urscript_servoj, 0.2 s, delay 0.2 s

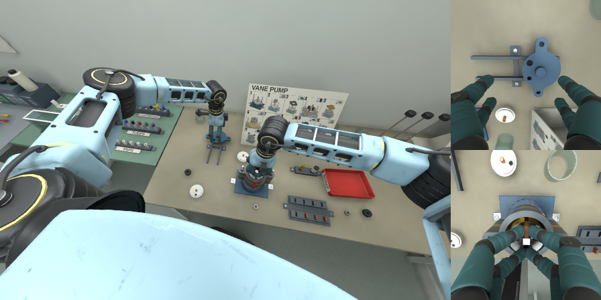R joints 83 18 -101 101 -99 78 -18, 395 5 925, 0 1 -100, 22 -97 -1, 0, tips 19 -7 130, 19 9 130, -19 5 130, -19 -5 130. L joints 86 38 -110 76 -87 67 50, 543 233 883, 0 0 -100, 98 20 0, 88, tips 18 52 131, 19 -52 131, -19 -53 131, -19 52 131. Torso joints 759. Base. Head 21 57. Camera 120 27 1446, 51 20 -84, 37 -93 0
servoj([1.4493, 0.3055, -1.7551, 1.7607, -1.7295, 1.3647, -0.3156]) # right
rq_move(255) # right
set_thumb([0.019, -0.007, 0.130]) # right
set_index([0.019, 0.009, 0.130]) # right
set_middle([-0.019, 0.005, 0.130]) # right
set_ring([-0.019, -0.005, 0.130]) # right
servoj([1.5032, 0.6616, -1.9260, 1.3250, -1.5252, 1.1682, 0.8665]) # left
rq_move(54) # left
set_thumb([0.018, 0.052, 0.131]) # left
set_index([0.019, -0.052, 0.131]) # left
set_middle([-0.019, -0.053, 0.131]) # left
set_ring([-0.019, 0.052, 0.131]) # left
set_torso([0.759])
set_base([0.000, 0.000, 0.0000])
set_head([0.3745, 0.9909])

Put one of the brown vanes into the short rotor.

servoj([1.4468, 0.3053, -1.7571, 1.7604, -1.7322, 1.3619, -0.3146]) # right
rq_move(245) # right
set_thumb([0.019, -0.011, 0.130]) # right
set_index([0.019, 0.012, 0.130]) # right
set_middle([-0.019, 0.009, 0.130]) # right
set_ring([-0.019, -0.008, 0.130]) # right
rq_move(55) # left
set_middle([-0.019, -0.052, 0.131]) # left
set_base([0.000, 0.000, 0.0001])
